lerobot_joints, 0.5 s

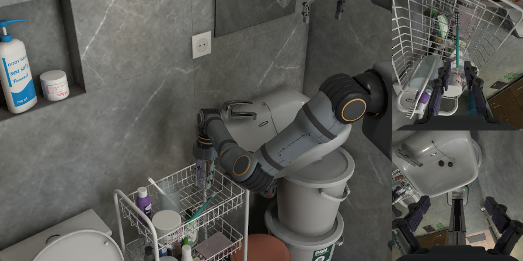R joints 111 -22 3 8 -113 23, 606 13 1317, 0 0 -100, 0 -100 0, 106. L joints 4 44 87 34 -100 -49, 404 495 875, -16 16 -98, -71 -70 0, 28. Torso joints 799. Camera -830 784 1874, 83 -18 -53, -23 -97 -3
{"right_j1.pos": 111.2, "right_j2.pos": -21.5, "right_j3.pos": 3.0, "right_j4.pos": 8.2, "right_j5.pos": -112.6, "right_j6.pos": 23.4, "right_grip.pos": 100, "left_j1.pos": 4.1, "left_j2.pos": 44.1, "left_j3.pos": 86.8, "left_j4.pos": 34.4, "left_j5.pos": -100.2, "left_j6.pos": -48.7, "left_grip.pos": 26, "t1.pos": 799.3}

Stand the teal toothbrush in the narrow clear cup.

{"right_j1.pos": 111.2, "right_j2.pos": -21.5, "right_j3.pos": 3.0, "right_j4.pos": 8.2, "right_j5.pos": -112.6, "right_j6.pos": 23.4, "right_grip.pos": 100, "left_j1.pos": 4.5, "left_j2.pos": 38.1, "left_j3.pos": 77.3, "left_j4.pos": 33.5, "left_j5.pos": -87.6, "left_j6.pos": -53.4, "left_grip.pos": 26, "t1.pos": 799.3}
